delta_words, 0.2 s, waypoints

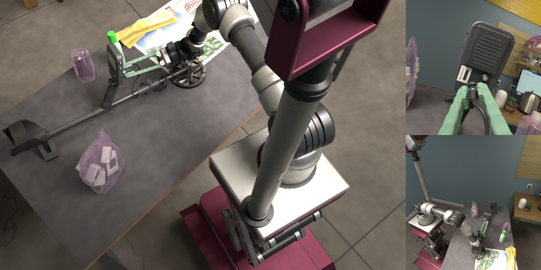R -266 961 782, -85 -11 -51, -39 -53 76, 11. Camera 1142, 0 88 48, 100 0 0

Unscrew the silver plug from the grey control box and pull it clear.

R right 1 up 2 near 1 tipaway 23 cw 2 tipleft 14 close 11
